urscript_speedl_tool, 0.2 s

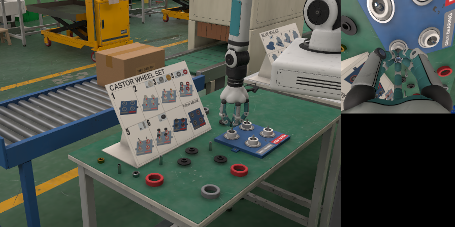R 243 644 1440, 0 100 0, -44 0 -90, 20, tips 0 -16 147, 16 -5 147, 11 15 147, -11 15 146, -17 -6 146. Base. Camera 722, 0 39 92, 100 -1 0

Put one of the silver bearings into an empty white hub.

speedl(in_tool([0.000, 0.002, 0.024, 0.00, 0.00, 0.00]), a=5)
rq_move(247)
set_thumb([0.000, -0.007, 0.007])
set_index([0.012, -0.011, 0.007])
set_middle([0.013, 0.009, 0.007])
set_ring([-0.008, 0.013, 0.007])
set_little([-0.008, 0.003, 0.003])
set_base([0.000, 0.000, 0.00])
